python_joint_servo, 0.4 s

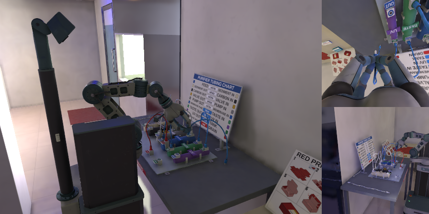R joints 82 24 -44 141 5 47 -44, -18 -431 242, -22 -54 -81, 44 -80 41, 3, tips 0 -9 159, 10 0 159, 0 13 158, -13 0 158. Torso joints 572. Base. Camera -972 126 728, 87 -38 -32, -40 -91 -2
arm.servo_j([1.439, 0.412, -0.766, 2.460, 0.089, 0.825, -0.766])
arm.gripper.move(0.003)
arm.move_thumb(0.000, -0.009, 0.159)
arm.move_index(0.010, 0.000, 0.159)
arm.move_middle(0.000, 0.013, 0.158)
arm.move_ring(-0.013, 0.000, 0.158)
torso.move(0.572)
base.move(0.000, 0.000, 0.000)

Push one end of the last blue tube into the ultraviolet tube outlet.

arm.servo_j([1.273, 0.582, -0.772, 2.544, 0.101, 0.733, -0.761])
arm.gripper.move(0.000)
arm.move_thumb(0.000, -0.001, 0.155)
arm.move_index(-0.001, 0.000, 0.153)
arm.move_middle(0.000, 0.004, 0.153)
arm.move_ring(-0.004, 0.000, 0.153)
